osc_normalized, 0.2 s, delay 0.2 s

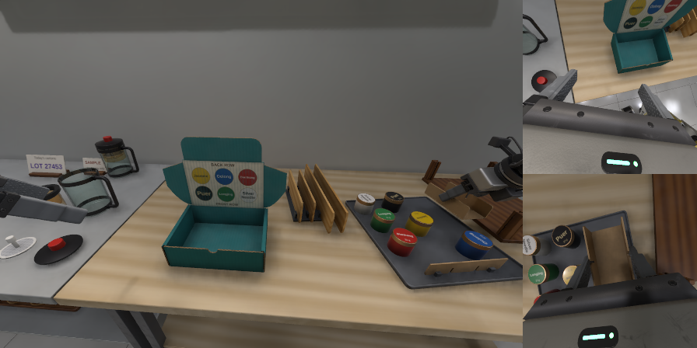R 535 -565 104, 53 1 -84, 3 -100 0, 64. L 380 294 237, 55 -32 -77, -50 -86 0, 110. Base. Camera 131 -5 418, 87 -5 -49, -5 -100 0

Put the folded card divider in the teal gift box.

[-0.060, 0.281, 0.031, -0.002, -0.003, -0.027, -0.13, 0.000, 0.000, 0.000, 0.000, 0.000, 0.000, -1.00, 0.000, 0.000, 0.000]
